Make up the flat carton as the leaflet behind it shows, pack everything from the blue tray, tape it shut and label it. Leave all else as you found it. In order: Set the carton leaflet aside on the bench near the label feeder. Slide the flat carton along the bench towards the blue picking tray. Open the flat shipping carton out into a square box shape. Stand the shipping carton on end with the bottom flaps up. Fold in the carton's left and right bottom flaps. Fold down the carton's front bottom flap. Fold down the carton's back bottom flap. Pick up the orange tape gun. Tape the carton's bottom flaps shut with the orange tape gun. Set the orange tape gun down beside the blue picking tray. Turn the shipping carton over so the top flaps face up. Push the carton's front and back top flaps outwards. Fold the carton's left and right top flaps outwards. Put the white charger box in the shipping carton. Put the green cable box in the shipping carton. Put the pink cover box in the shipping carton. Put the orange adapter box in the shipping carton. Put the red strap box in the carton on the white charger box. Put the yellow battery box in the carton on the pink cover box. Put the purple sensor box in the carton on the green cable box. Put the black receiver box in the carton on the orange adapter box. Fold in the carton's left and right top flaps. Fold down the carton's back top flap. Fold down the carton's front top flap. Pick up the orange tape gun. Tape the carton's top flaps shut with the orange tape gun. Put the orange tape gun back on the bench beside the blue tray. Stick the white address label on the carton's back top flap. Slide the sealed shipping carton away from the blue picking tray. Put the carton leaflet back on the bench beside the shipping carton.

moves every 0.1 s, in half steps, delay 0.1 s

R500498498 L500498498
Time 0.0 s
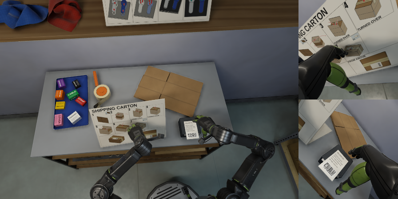C564 R576768335499600500461500592096t515488623i521606624m504606625r487607622l472604602e653756304 L490774327500600499539500408096t515512623i521394624m504394625r487393622l472396602e448755256

R500494498 L500496498
R497486496e500490500 L497488496e500490500
R497476496e500478500 L497476496e500478500
R497468496e500468500 L500466498e500468500
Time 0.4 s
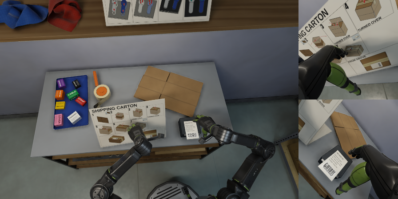C564 R576765335499600500461500592096t515488623i521606624m504606625r487607622l472604602e653754304 L490772327500600499539499408096t515512623i521394624m504394625r487393622l472396602e448752256

R500460498e500464500 L500460498e500462500
R500450498e498458502 L500452498e502458500
R499448496e496456503 L497448496e502456500
R499454496e498458500 L499454496e500458500
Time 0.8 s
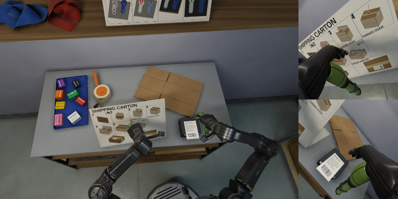C564 R576755335499600500461500592096t515488623i521606624m504606625r487607622l472604602e653745304 L490762327500600499539499408096t515512623i521394624m504394625r487393622l472396602e448743256

R500460498e500460500 L499460496e500460500
R498460498e500460500 L500460498e500462500
R498460498e500462500 L498460498e500462500
R499458496e498462502 L500458498e500462500
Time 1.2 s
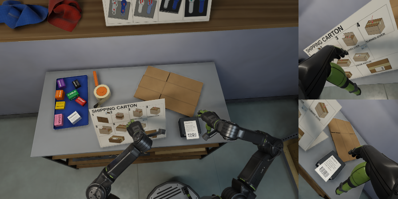C564 R576747335499600500461500592096t515488623i521606624m504606625r487607622l472604602e653736304 L490753327500600499539499408096t515512623i521394624m504394625r487393622l472396602e448735256

R499454496e500460500 L499456496e500460500
R499460496e500462500 L499460496e500464500
R499464496e500464500 L497464496e500466500
R500462498e500464500 L498464498e500464500
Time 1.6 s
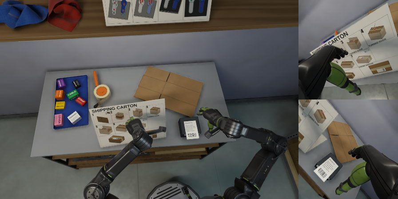C564 R576737335499600500461500592096t515488623i521606624m504606625r487607622l472604602e653728304 L490744327500600499539499408096t515512623i521394624m504394625r487393622l472396602e448726256

R498462498e500464500 L500462498e500464500
R497462496e498464502 L499462496e500464500
R499458496e498462502 L499460496e500462500
R499458496e500460500 L499458496e500460500
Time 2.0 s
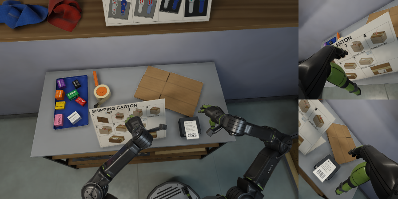C564 R576730335499600500461500592096t515488623i521606624m504606625r487607622l472604602e653719305 L490737327500600499539499408096t515512623i521394624m504394625r487393622l472396602e448718256

R499460496e500460500 L499458496e500462500
R499458496e498460500 L499458496e500462502
R498456498e498460502 L498458498e500460500
R498458498e498460502 L498458498e500460500
